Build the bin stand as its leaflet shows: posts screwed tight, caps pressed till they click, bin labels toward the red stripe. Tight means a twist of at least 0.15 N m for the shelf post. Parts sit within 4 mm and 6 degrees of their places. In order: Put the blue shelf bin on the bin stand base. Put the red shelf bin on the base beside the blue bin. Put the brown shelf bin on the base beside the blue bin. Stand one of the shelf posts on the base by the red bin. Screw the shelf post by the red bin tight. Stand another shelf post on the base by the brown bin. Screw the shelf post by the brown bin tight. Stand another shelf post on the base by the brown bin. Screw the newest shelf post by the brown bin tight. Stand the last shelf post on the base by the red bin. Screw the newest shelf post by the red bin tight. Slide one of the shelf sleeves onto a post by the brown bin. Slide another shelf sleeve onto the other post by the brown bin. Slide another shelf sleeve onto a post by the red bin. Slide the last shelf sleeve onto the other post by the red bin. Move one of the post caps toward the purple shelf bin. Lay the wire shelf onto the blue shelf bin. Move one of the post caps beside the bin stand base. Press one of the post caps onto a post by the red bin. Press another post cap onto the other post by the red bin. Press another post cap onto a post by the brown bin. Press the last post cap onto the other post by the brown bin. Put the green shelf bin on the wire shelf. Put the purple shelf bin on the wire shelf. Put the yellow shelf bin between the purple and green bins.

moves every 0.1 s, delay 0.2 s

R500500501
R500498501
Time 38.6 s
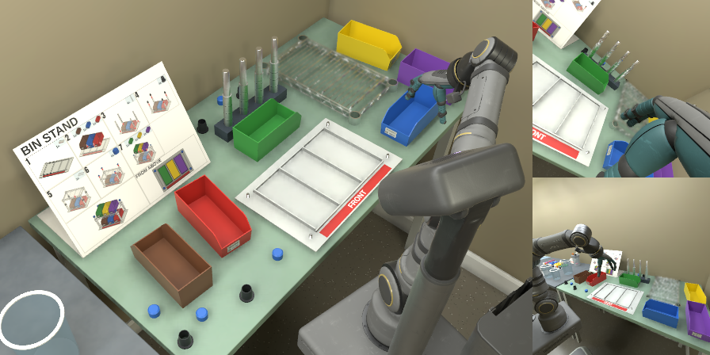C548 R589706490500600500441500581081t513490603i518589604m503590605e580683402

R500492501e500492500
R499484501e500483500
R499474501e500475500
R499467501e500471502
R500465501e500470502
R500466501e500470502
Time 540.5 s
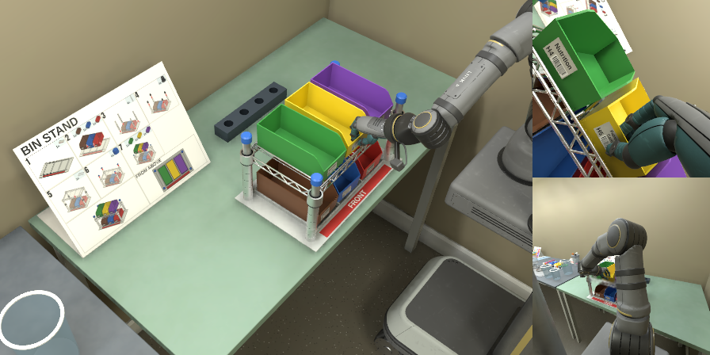C548 R555734492486592537419468550000t513535604i517543605m503542605e641661504

R501497501500497500500
R500499501
R500501501
R500502501
hold
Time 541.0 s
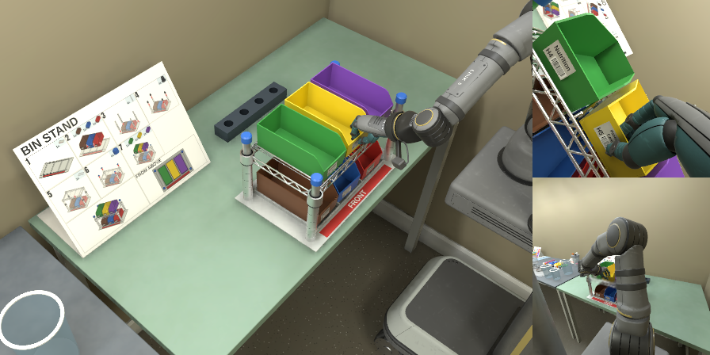C548 R555733492486592536418468548000t513535604i517543605m503542605e643660504

Rt502532481m502484489
hold
hold
R501501501t500518492i499488494m501491495
Rt501500500i500499500m500499500
Rt500499500i500501500m500501500
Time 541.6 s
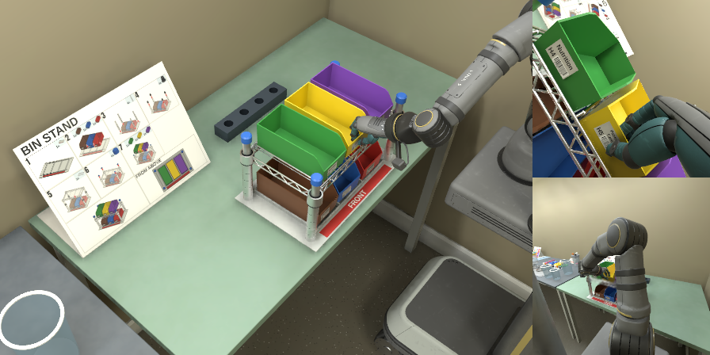C548 R555734492486592536418468548000t513535604i517543605m503542605e642660504

R500499501t500499500i501501500m500502500
R500498501t500499499i500502499m500502499
R500496501t500498499i500502499m500502499
R500488502t500492500i500508500m500509500
R500479502t500491500m501509500
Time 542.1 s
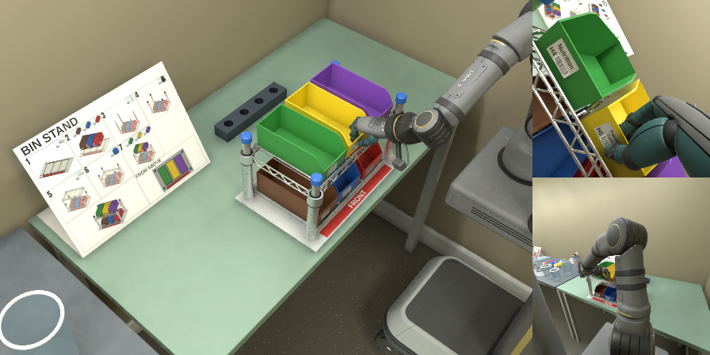C548 R555734492486592536418468548001t513532604i517546605m503545605e642660504

R500466502t500494501
R500457501t500498501
R500453501
R501455501
R501462501
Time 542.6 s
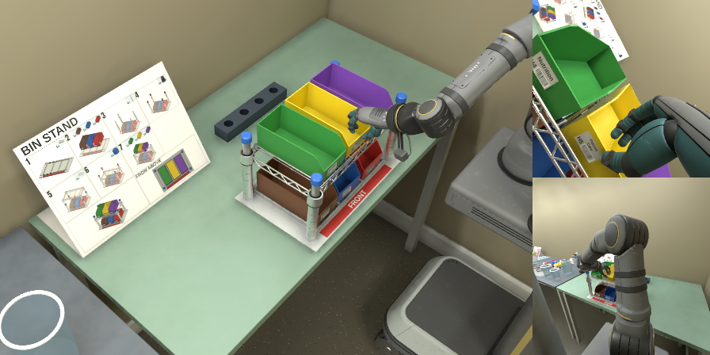C548 R555725492485592536418468548017t513524604i517554605m503554605e647658502

R500470501
R500481501
R500490502
hold
hold
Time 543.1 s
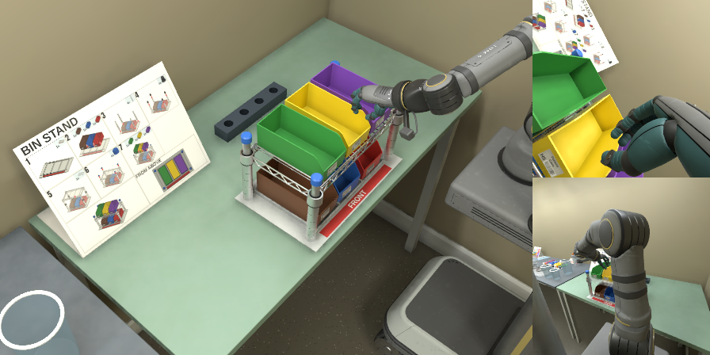C548 R555711492486592536418468548017t513525605i517554605m504554605e653657499

hold
hold
R504494498t500495500i500505500m500505501
R508487494t500490500i500511500m500511501
R514477489t500484500i500515500m500516500
R518471485t500482500i500518500m500518500
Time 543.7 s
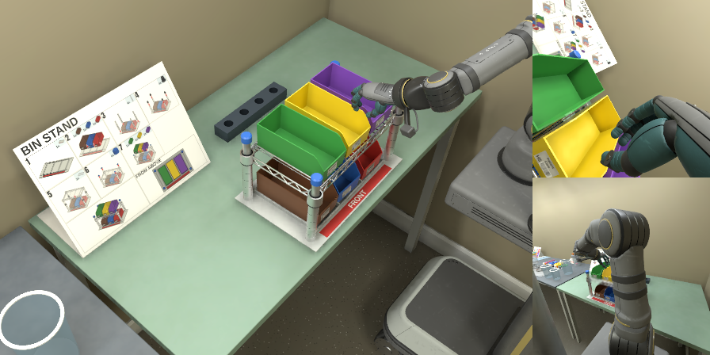C548 R556710492486592536418468548021t513523605i517556605m504556605e654657499

R520469484t500481500i500518500m500517500
R519471485m500512500
R516476488
R512481492
R508487495
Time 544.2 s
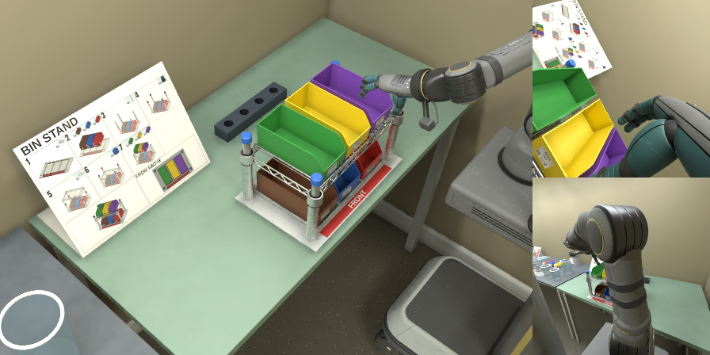C548 R562699486485592536418468547068t513499605i518580606m503579606e662656494

hold
hold
hold
hold
hold
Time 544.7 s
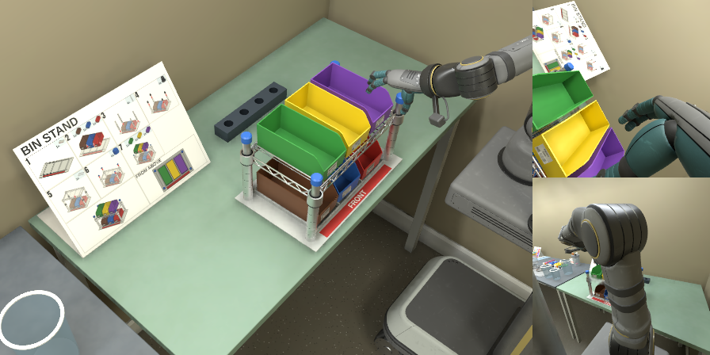C548 R565695484485592536418468548071t513497605i518581606m503580606e665656493

hold
hold
hold
hold
hold
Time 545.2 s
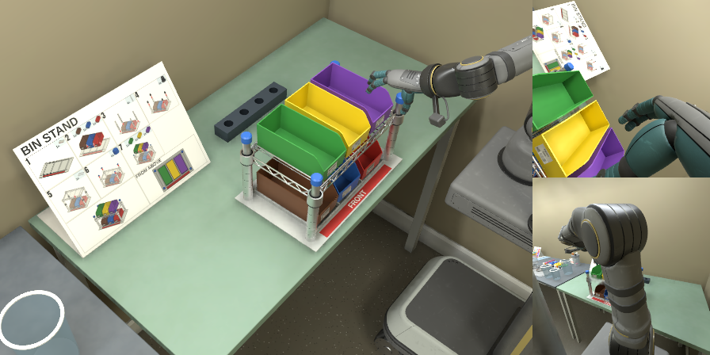C548 R565695484485592536418468548071t513497605i518581606m503580606e665656493

hold
hold
hold
hold
hold
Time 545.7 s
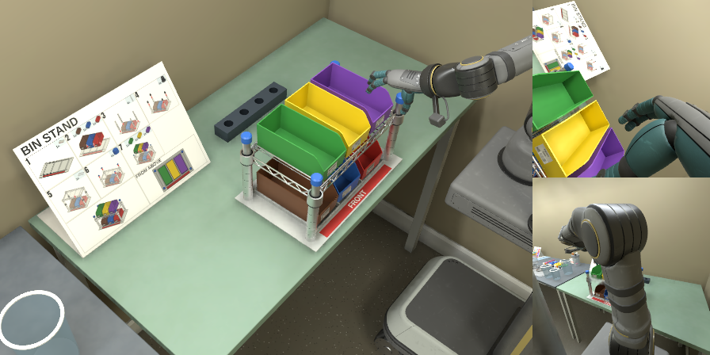C548 R565695484485592536418468548071t513497605i518581606m503580606e665656493

done
